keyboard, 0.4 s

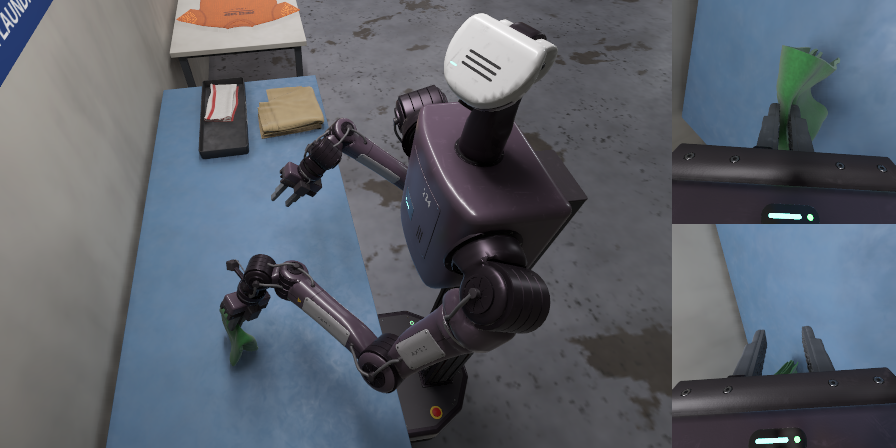R -158 841 728, -64 77 -9, 76 64 10, 39. L -266 962 397, -43 87 -25, 69 49 54, 9. Base. Camera 1105, 0 80 60, 100 0 0

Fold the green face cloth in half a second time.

L> a15 s7 k3 e9 j5 x8
